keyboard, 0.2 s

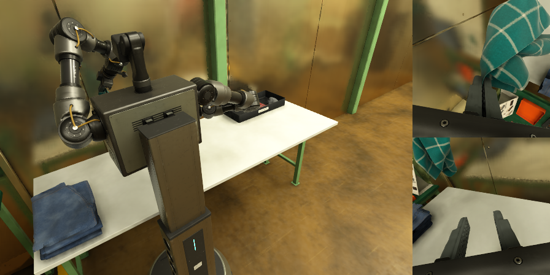R -295 670 1265, -90 34 25, 30 10 95, 38. L -600 438 1238, -65 70 30, 19 53 -83, 2. Base. Camera 964, -4 54 84, 100 7 0

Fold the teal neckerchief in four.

L> d21 r14 w6 k2 e3 x1
